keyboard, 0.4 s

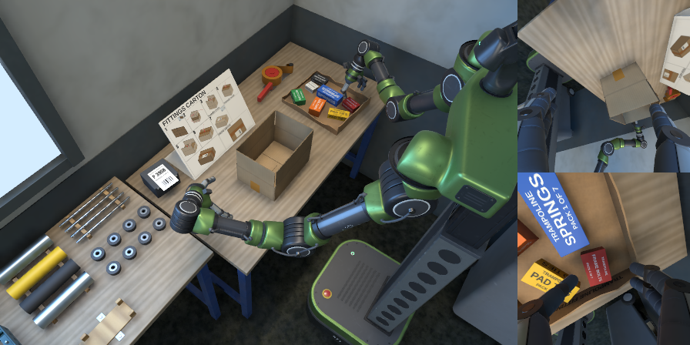R 464 1265 1379, 18 98 11, 84 -21 50, 73, tips 0 -45 145, 12 44 146, -12 45 147. L -129 1116 681, 47 78 42, -38 -25 89, 126, tips 0 75 146, 12 -74 147, -12 -74 146. Base. Camera 1368, 0 82 58, 100 -1 0

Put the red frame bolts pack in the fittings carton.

R> d3 f16 s3 x1 thumb 0 1 0 index 0 -1 0
